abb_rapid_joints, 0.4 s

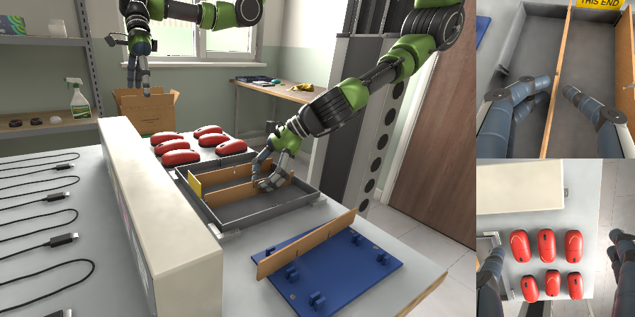R joints 6 25 70 41 -94 84, 638 -206 203, 10 0 -99, 3 -100 0, 126, tips 0 -75 146, 12 74 147, -12 74 147. L joints -4 -16 81 56 -35 44, 460 168 33, 65 15 -75, 11 -99 -10, 14, tips 0 16 146, 12 -15 146, -12 -15 147. Torso joints 795. Camera 791 585 333, -49 -77 -41, -85 52 4
T_ROB_R: MoveAbsJ [6.0,25.1,70.1,40.5,-94.2,83.7], vmax, fine, tool0;
T_ROB_R: g_MoveTo 126.1;
T_ROB_R: Set_thumb [0.0,-74.8,145.6];
T_ROB_R: Set_index [11.5,73.6,146.7];
T_ROB_R: Set_middle [-11.5,73.6,146.7];
T_ROB_L: MoveAbsJ [-4.1,-16.3,81.2,56.4,-35.2,43.6], vmax, fine, tool0;
T_ROB_L: g_MoveTo 13.8;
T_ROB_L: Set_thumb [0.0,15.9,145.6];
T_ROB_L: Set_index [11.5,-15.1,146.3];
T_ROB_L: Set_middle [-11.5,-15.0,146.7];
Set_torso [794.6];

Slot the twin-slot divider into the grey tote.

T_ROB_L: MoveAbsJ [1.9,-19.1,91.6,53.2,-45.6,47.7], vmax, fine, tool0;
T_ROB_L: g_MoveTo 14.0;
T_ROB_L: Set_thumb [0.0,15.8,145.6];
T_ROB_L: Set_index [11.5,-15.2,146.3];
T_ROB_L: Set_middle [-11.5,-14.8,146.8];
